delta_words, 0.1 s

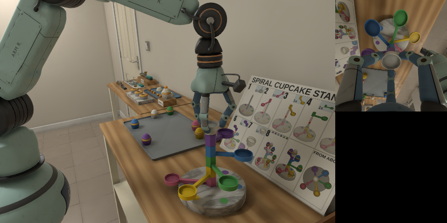R 93 247 579, 0 100 0, -100 0 -9, 43, tips 0 -28 146, 24 15 147, -27 15 146. Base. Camera 1344, -3 33 94, 100 8 0

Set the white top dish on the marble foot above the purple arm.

R down 2 ccw 3 close 1t500499500i501500500m499501500 B500500500
